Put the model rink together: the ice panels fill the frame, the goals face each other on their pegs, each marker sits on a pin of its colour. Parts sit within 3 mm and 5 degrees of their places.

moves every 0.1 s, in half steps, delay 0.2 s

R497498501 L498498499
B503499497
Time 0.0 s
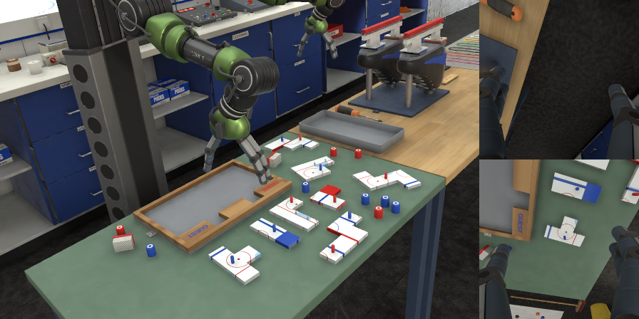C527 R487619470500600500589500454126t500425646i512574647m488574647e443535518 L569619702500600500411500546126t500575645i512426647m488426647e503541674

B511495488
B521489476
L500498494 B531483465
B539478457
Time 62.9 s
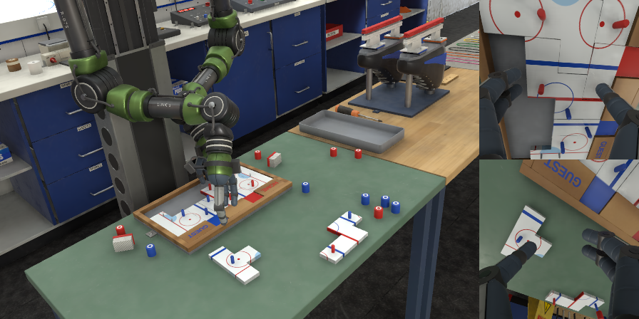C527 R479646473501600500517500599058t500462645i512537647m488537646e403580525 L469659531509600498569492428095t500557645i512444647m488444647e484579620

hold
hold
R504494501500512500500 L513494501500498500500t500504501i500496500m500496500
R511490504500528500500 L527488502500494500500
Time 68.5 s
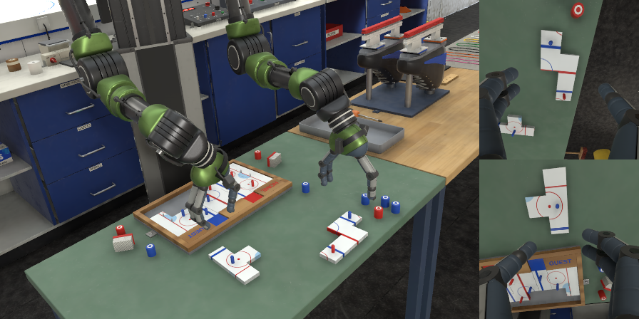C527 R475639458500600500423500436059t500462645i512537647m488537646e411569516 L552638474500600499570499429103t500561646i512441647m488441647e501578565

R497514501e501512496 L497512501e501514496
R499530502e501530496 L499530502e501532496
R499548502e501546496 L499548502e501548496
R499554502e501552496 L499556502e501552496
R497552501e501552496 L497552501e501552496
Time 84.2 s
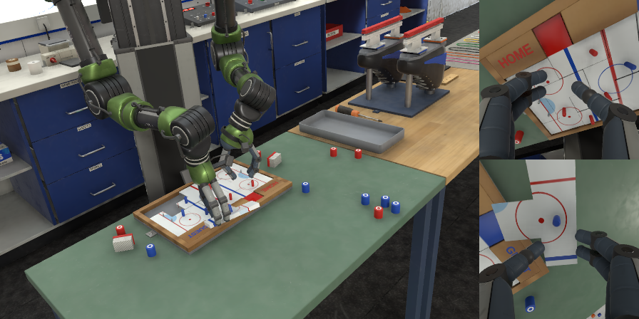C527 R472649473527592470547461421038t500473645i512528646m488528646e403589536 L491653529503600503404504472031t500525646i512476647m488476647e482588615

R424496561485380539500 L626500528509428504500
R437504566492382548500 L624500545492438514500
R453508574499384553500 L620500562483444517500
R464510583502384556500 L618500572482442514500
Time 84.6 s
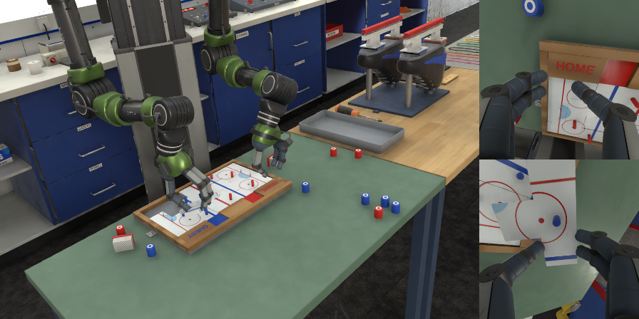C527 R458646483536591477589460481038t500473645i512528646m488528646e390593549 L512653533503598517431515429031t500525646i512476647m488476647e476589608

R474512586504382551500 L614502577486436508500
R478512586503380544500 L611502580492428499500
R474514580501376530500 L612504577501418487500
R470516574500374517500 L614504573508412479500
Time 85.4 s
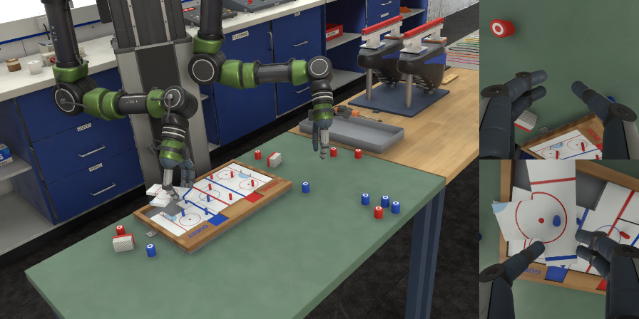C527 R447651508501600501542499591038t500473644i512528646m488528646e372592559 L549654555494600502503503400031t500525646i512476647m488476647e469590590

R471524553501386498500 L605520544503456497500
R475528544501402498500 L587522537503466499500
R482534532501430498500 L562518528501476498500
R488536519501458498500 L542512518501484498500
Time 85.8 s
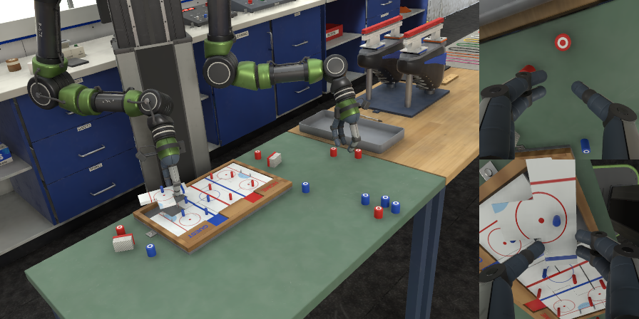C527 R440654520498600501459498591038t500473644i512528646m488528646e354587565 L572657565497600505543506410031t500525646i512476647m488476647e480592586

R494528511501480498500 L524506511
hold
hold
hold
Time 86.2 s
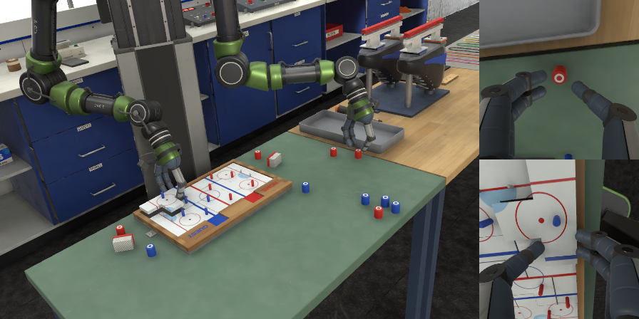C527 R438660524498600501431498573038t500473644i512528646m488528646e349585568 L580659569497600505553506416031t500525646i512476647m488476647e487593586

hold
hold
hold
L500500500
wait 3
R498498499497500501500 L498502499
R499498497 L498506499
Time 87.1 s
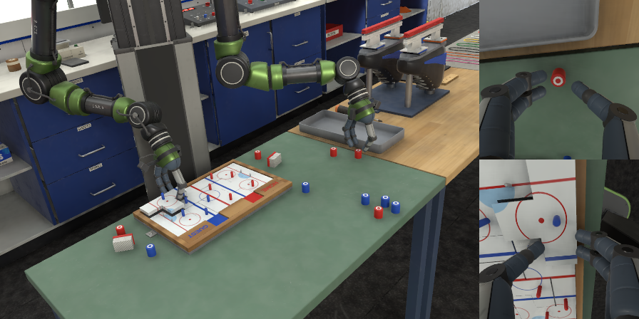C527 R438661524499600501431498572038t500473644i512528646m488528646e349584568 L581660569497600505553506416031t500525646i512476647m488476647e488593586

R499500497501500498500 L498512499
R499502497504500495500 L498516499
R497504497508500495500 L498516499
R498504499511500493500 L500516500
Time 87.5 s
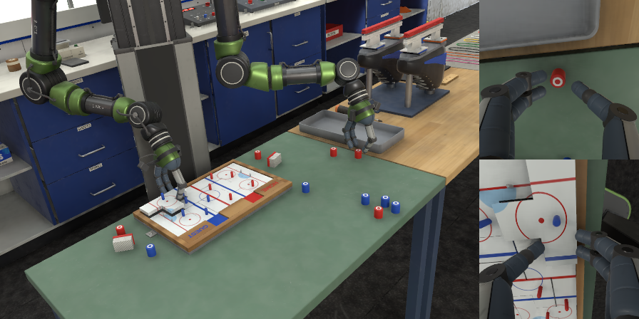C527 R438661524499600501431499572038t500473644i512528646m488528646e349585568 L581661569497600505553506416031t500525646i512476647m488476647e488593586

R498502499510500495500 L499516502
R498500499506500496500t500519495i500482494m500481494 L499514502
R496500499503500497500 L499510502
L500506500
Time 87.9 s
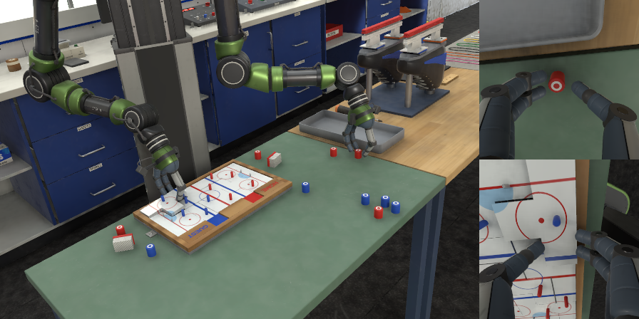C527 R438662523502600506431497572038t500473644i512528646m488528646e350584571 L581664569497600505553506416031t500525646i512476647m488476647e488593586

R496500500 L498504499
hold
hold
hold
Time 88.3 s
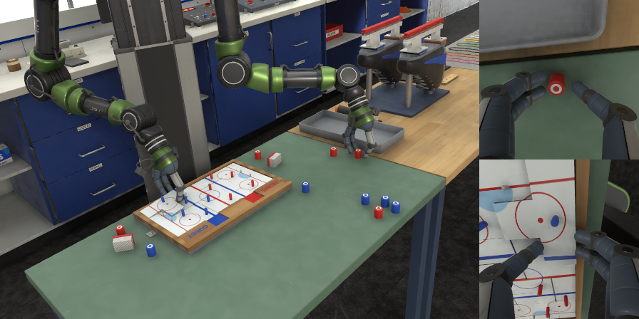C527 R437662523503600508431497572038t500472645i512527646m488527646e350584573 L581665569497600505553506416031t500525646i512476647m488476647e489593586

R499500502t500516496i500488497m500487497 L499500502t500495500i500504500m500505500
R499502502t500505499i500496499m500496499 Li500505500
Rt500499500i500501500m500501500 Lt500495500i500505500m500505500
Rt500498500i500502500m500502500 L499500502t500494500i500505500m500505500
Rt500497500i500503500m500503500 Lt500495500i500505500m500505500
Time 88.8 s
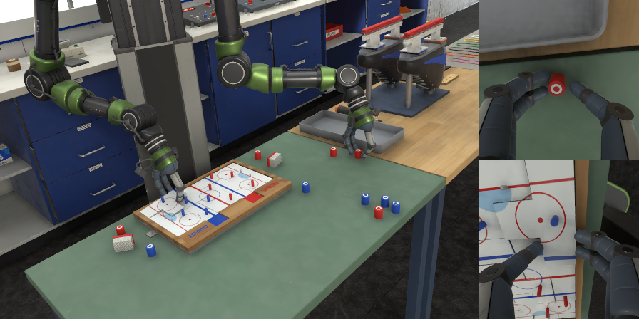C527 R437662523503600508431497572040t500471646i512527646m488527646e350584573 L581666569497600505553506416024t500521646i512480647m488480647e488593586

Rt500497500i500504500m500504500 Lt500494500i500505500m500505500
R498496499m500503500 Lt500494500i500505500m500505500
R498490499 Lt500499500i500501500m500503500
R498484499t500499500 Lt500495497i500504498m500504498
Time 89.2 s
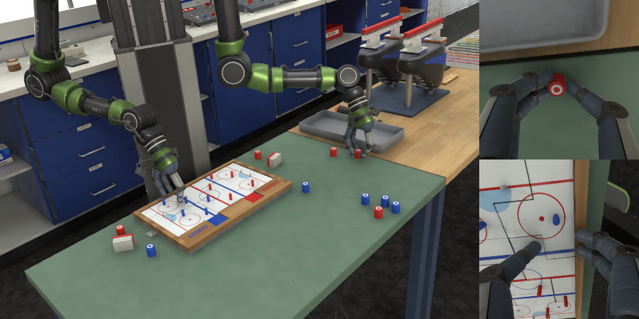C527 R437662523503600508431497572046t500467646i512530646m488531646e350584573 L581666569497600505553506416014t500516646i512484647m488484647e488593586

R499480502t500499500m500501501 Lt500490495i500508496m500508496
R499480502i500501501 Lt500486494i500511496m500510496
R499482502m500501501 Lt500488495
Ri500501501m500501500 Li500509497
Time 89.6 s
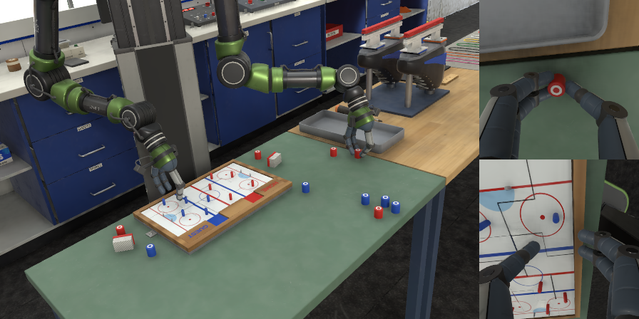C527 R437659523503600508431497572049t500466646i512532646m488532646e350584573 L581666569497600505553506416011t500514645i512485646m488486646e488593586

hold
Lm500510496
hold
hold
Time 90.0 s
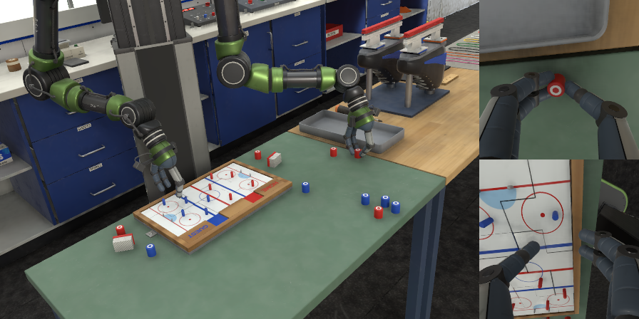C527 R437658523503600508431497572050t500466646i512533647m488533647e349584573 L581666569497600505553506416010t500514645i512486646m488486646e488593586

hold
R497496497500504500500t500504500i500495500m500496500 L494488493
R492492493500510500500t500505500m500490500 L487474482500504500500
R484488485499518502500t500505500i500495500m500495500 L472462460500510500500
R474486477499526502500t500505500i500494500m500495500 L457456439500516500500
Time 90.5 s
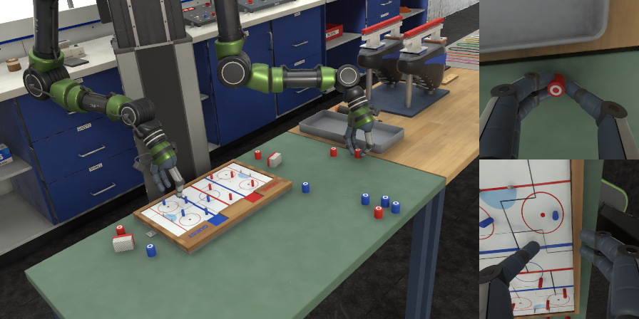C527 R437658523503600508431497572050t500466646i512533647m488533646e349584573 L581665569497600505553506416010t500514645i512486646m488486646e488593586

R465488468499538502500t500505500i500494500m500496500 L436450416501522503500
R456490458499548502500t500503499i500498499m500497499 L417450402501526503500
R446494450499558504500t500507498i500495498m500494499 L400460396501530503500
R440496443500566506500t500502500i500498500m500499500 L387476397499534502500
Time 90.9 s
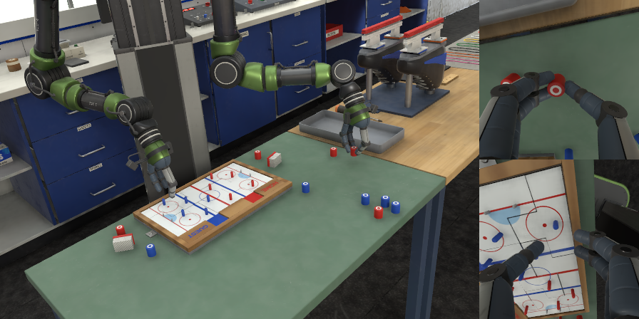C527 R434656521503600507440496580038t500472646i512527647m488527647e350583576 L576659562497600505548506412010t500514645i512486646m488486646e483593587

R435498439500572506500t500506499i500494499m500496499 L375488406499536502500
R434498437500576506500t500498501i500502501m500501501 L368494414501536503500
R432504436500576506500i500501501 L363496421504538506500
R434508437500572506500t500497501 L361496426505540508500
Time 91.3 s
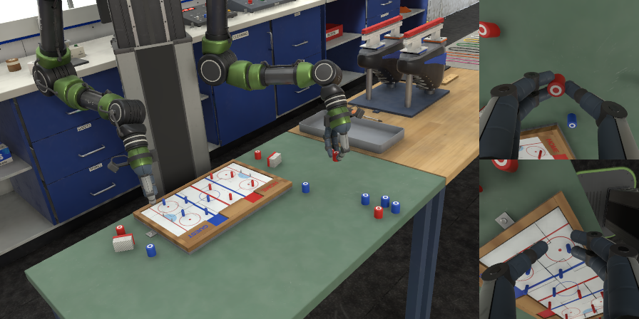C527 R424655510504600506476495597028t500477645i512522646m488522646e354584581 L556653542498600507528508404010t500514645i512486646m488486646e475591593

R439512441500564504500i500501500 L358498434509538504500
R448514446500556504500 L354500445512536496500
R458516458502546505500 L349502475505536493500
R467516468500536504500 L351502504495536496500
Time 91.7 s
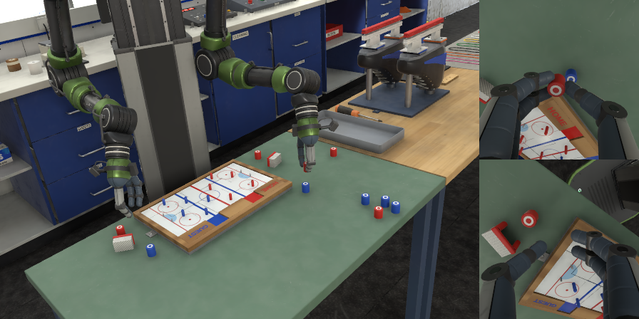C527 R412656499504600505520494598031t500476645i512523647m488523647e363586582 L532652529497599512505512401010t500514645i512486646m488486646e474590603

R476514478501524503500 L366506533488538504500
R482512487499516502500 L388510541488536508500
L418516535492528510500
R497502497500504500500 L446520524495520507500
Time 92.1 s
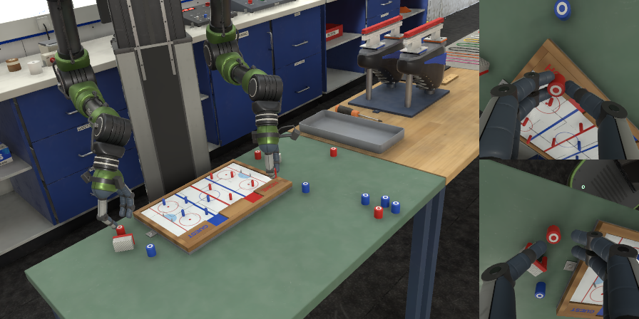C527 R406658493503600505541494591031t500475645i512523646m488523647e370588580 L510652526504599514487514402010t500514645i512486646m488486646e479586618

L472514511
L488508504
hold
hold
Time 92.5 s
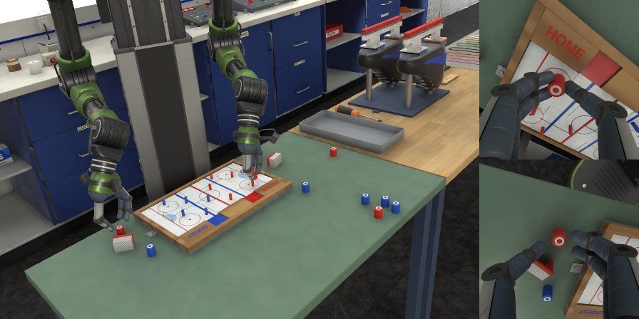C527 R405659492503600505546494588031t500475645i512523646m488523647e371588579 L495655531502600508470508405010t500514645i512486646m488486646e481583626

hold
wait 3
R502502501
hold
R500500500
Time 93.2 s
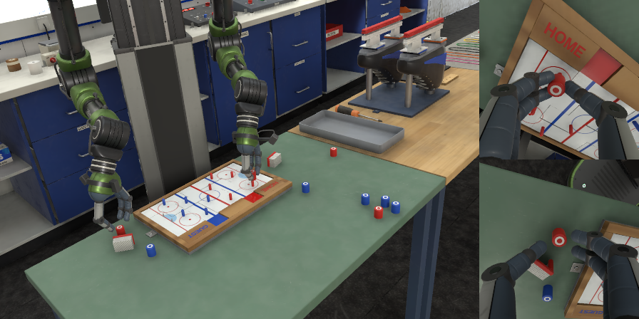C527 R405660491503600505546494588031t500475645i512523646m488523647e371588579 L495656531501600508470508405010t500514645i512486646m488486646e481583626

hold
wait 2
R500502500
R500506500 L497502501
R501508498499500502500 L496504500
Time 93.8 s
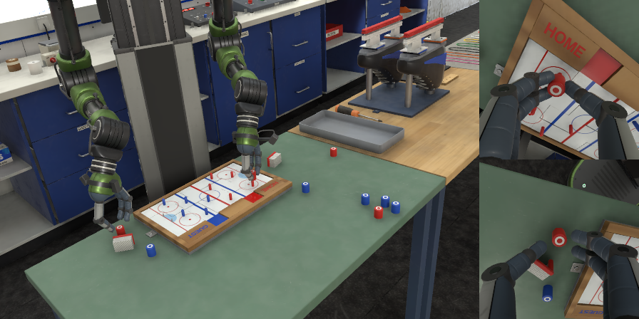C527 R405660491503600505546494588031t500475645i512523646m488523647e371588579 L495656531501600508470508405010t500514645i512486646m488486646e481583626

R501510498 L497506501
R501512498 L500508500
R500514500 L500510500
R500514500 L500510500
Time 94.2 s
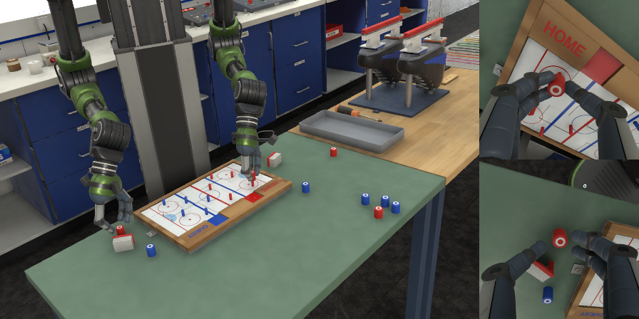C527 R405661491503600505546494588031t500475645i512523646m488523647e371589578 L495656531501600508470508405010t500514645i512486646m488486646e482583626

R500514500 L500510500
R500512500 L500512500
R499512502 L499514502t500490496i500510496
R500508500 L499514502
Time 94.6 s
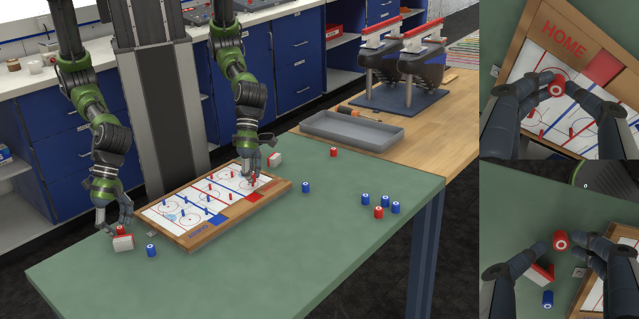C527 R405663491502600505546494588031t500475645i512523646m488523647e371589578 L495658531501600508470508405010t500514645i512486646m488486646e482583626

R500508500 L500512500
L500510500
hold
hold
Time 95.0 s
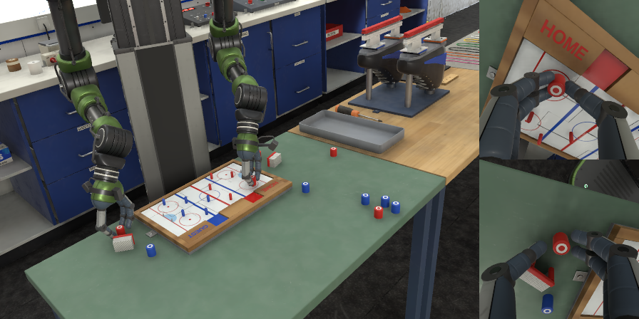C527 R405665491502600505546494588031t500475645i512523646m488523647e372589577 L495660531501600508470508405010t500514645i512486646m488486646e482583626

hold
R501500503t500504500i500496500m500496500 Lt500492497i500507497m500508497
R501502503t500505500m500495500 L500502500t500497499i500502499m500503499
Rt500505500i500495500m500495500 Lt500501500i500499500m500499500
Rt500505500i500495500m500495500 Lt500502500i500498500m500498500
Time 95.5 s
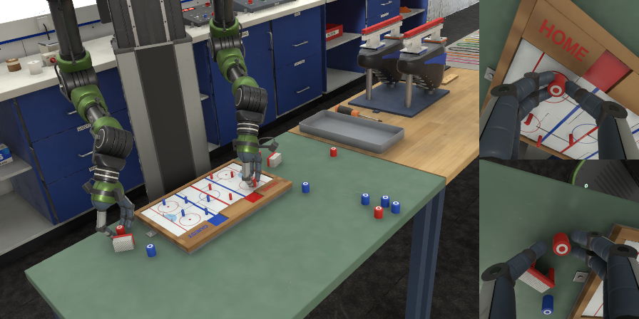C527 R405666491502600505546494588030t500476645i512523646m488523647e372589577 L495661531501600508470508405010t500514645i512486646m488486646e482584625

Rt500505500i500495500m500495500 L500498500t500503500i500497500m500497500
Rt500505500i500495500m500495500 L499496502t500504500i500496500m500496500
Rt500505500i500495500m500495500 L499488502t500508500i500492500m500492500
Rt500501500i500495500m500494500 L499482502i500494500m500494500
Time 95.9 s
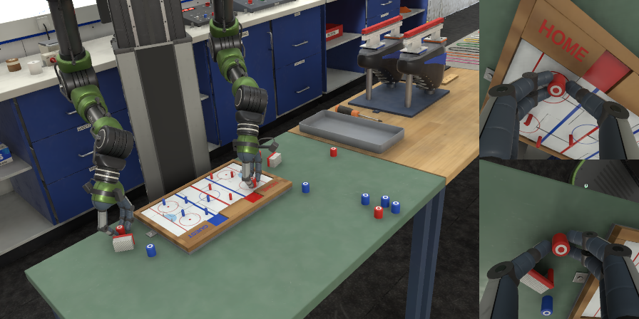C527 R405666491502600505546494588018t500482645i512517646m488517647e371589577 L495661531501600508470508405015t500516645i512484646m488484646e482584625

Rt500503499i500498499m500497499 L500474500
R499498502t500508497i500495498m500495498 L503470499
R505488504500496500500t500513494i500493496m500492496 L519470488500492500500
R512474509500490500500t500514494i500491497m500491496 L542474475500482500500
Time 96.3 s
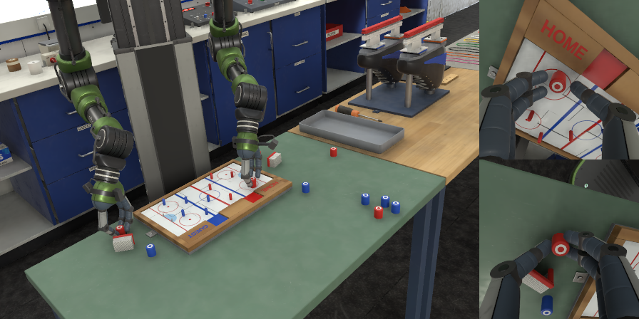C527 R405666491502600505546494588013t500484646i512514647m488513647e371589577 L495659531501600508470508405029t500524645i512477646m488477646e482583626

R532460523500474500500i500490497m500490496 L573480448503470497500
R552450537500458500500m500489496 L597486430504462495500
R579446556500436500500i500490496 L621492422501460496500
R599446567501420498500 L640496425498462499500
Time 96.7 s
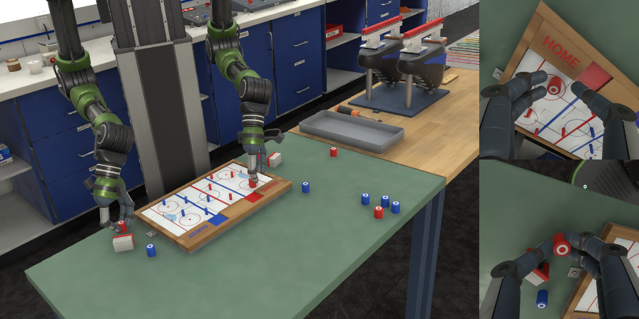C527 R407662493502600505541495591011t500486645i512514646m488513647e370588578 L501654528500600508478508403030t500524645i512477646m488477646e479585622

R613460579501406498500 L649498428496468500500
R621474586503400499500 L652500427496472500500
R624486590503400499500 L650502424496476499500
R626492590503402499500 L647504421497480497500
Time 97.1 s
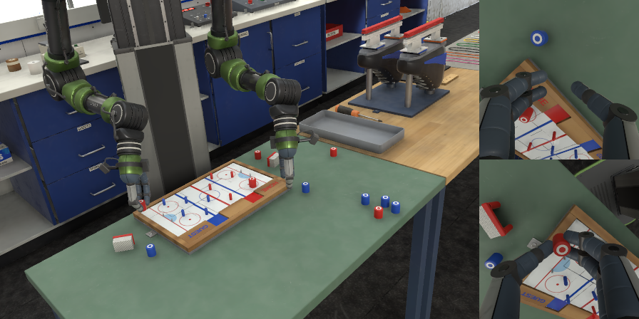C527 R423653503499600505499495600010t500486645i512514646m488513647e360587576 L523653514499600509501509400030t500524645i512477646m488477646e481591602

R625498588501406498500 L646506418499482497500
R623504587501410498500 L641510421499486497500
R611508580501422498500 L630518427499488497500
R594512568503436499500 L613524438497492497500
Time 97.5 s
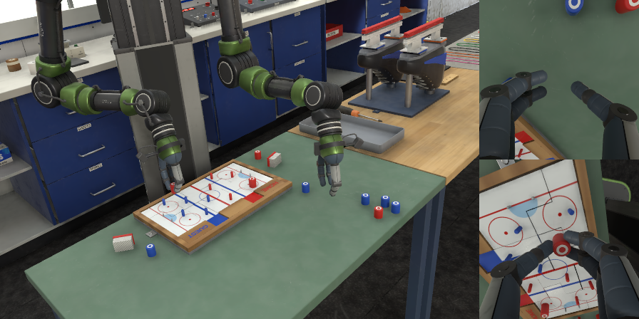C527 R444652518496600504443494582010t500486645i512514646m488513647e358588565 L549654500498600507514507401030t500524645i512477646m488477646e494593581

R569516550503454499500 L586522453497494497500
R545518534503470499500 L557518468
R523514519 L527510485
hold
